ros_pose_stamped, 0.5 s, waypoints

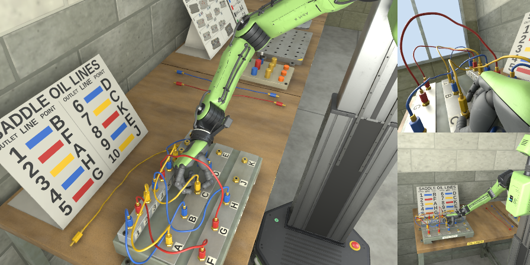R 410 -432 66, 54 49 -68, 76 -63 16, 18, tips 17 24 107, 17 70 108, 6 44 74, -10 40 66. Base. Camera 882 -265 706, -71 -26 -65, -36 93 3
pose: {position: {x: 0.4101, y: -0.4321, z: 0.0656}, orientation: {x: -0.815, y: -0.421, z: -0.385, w: 0.101}}
gripper: {position: 0.0183}
thumb: {thumb_x: 0.0170, thumb_y: 0.0237, thumb_z: 0.1066}
index: {index_x: 0.0168, index_y: 0.0703, index_z: 0.1081}
middle: {middle_x: 0.0061, middle_y: 0.0437, middle_z: 0.0737}
ring: {ring_x: -0.0098, ring_y: 0.0404, ring_z: 0.0659}
base: {forward: 0.0000, left: 0.0000, turn_left: 0.000}

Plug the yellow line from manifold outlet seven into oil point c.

pose: {position: {x: 0.4140, y: -0.4356, z: 0.0733}, orientation: {x: -0.884, y: -0.315, z: -0.330, w: 0.101}}
gripper: {position: 0.0143}
thumb: {thumb_x: 0.0169, thumb_y: 0.0253, thumb_z: 0.1065}
index: {index_x: 0.0167, index_y: 0.0688, index_z: 0.1081}
middle: {middle_x: 0.0061, middle_y: 0.0439, middle_z: 0.0738}
ring: {ring_x: -0.0098, ring_y: 0.0404, ring_z: 0.0660}
base: {forward: -0.0001, left: 0.0000, turn_left: 0.000}
